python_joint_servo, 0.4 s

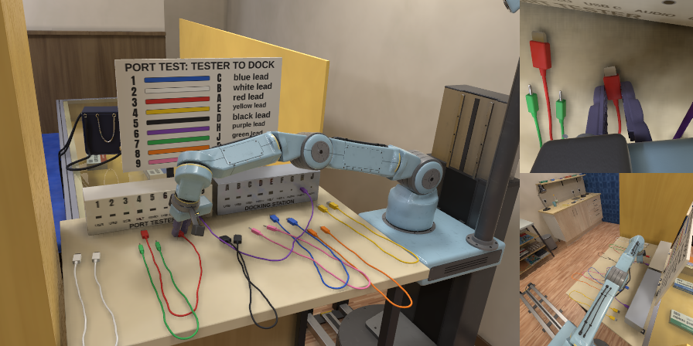R joints 2 70 16 29 -58 88 54, 811 -31 16, 17 -26 -95, -94 -34 -7, 16. Torso joints 429. Base. Camera 1057 973 599, -39 -84 -38, -91 41 5
arm.servo_j([0.039, 1.215, 0.287, 0.514, -1.014, 1.543, 0.942])
arm.gripper.move(0.016)
torso.move(0.429)
base.move(0.000, 0.000, 0.000)

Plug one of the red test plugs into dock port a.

arm.servo_j([0.012, 1.146, 0.260, 0.516, -1.015, 1.632, 0.918])
arm.gripper.move(0.000)
